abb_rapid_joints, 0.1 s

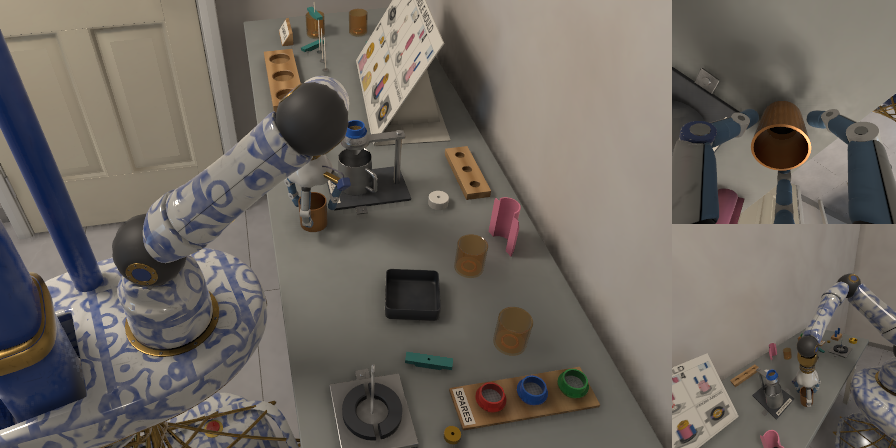R joints 27 48 72 122 -58 57 -97, 398 184 823, 1 0 -100, -100 8 -1, 64, tips 0 -41 146, 32 19 146, -36 21 147. Torso joints 460. Base. Camera 57 -747 1707, 28 67 -68, 91 -41 -3
MoveAbsJ [26.7,48.2,71.8,121.5,-58.4,56.8,-96.8], vmax, fine, tool0;
g_MoveTo 64.1;
Set_thumb [0.0,-40.9,146.3];
Set_index [32.3,19.2,145.9];
Set_middle [-35.9,21.2,146.9];
Set_torso [459.5];
Set_base [0.0,0.0,0.0];

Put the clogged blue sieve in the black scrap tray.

MoveAbsJ [26.6,48.2,71.8,121.5,-58.4,56.8,-96.8], vmax, fine, tool0;
g_MoveTo 72.4;
Set_thumb [0.0,-43.9,147.3];
Set_index [38.3,22.2,146.9];
Set_middle [-37.9,22.2,146.9];
Set_base [-0.1,-0.2,0.0];
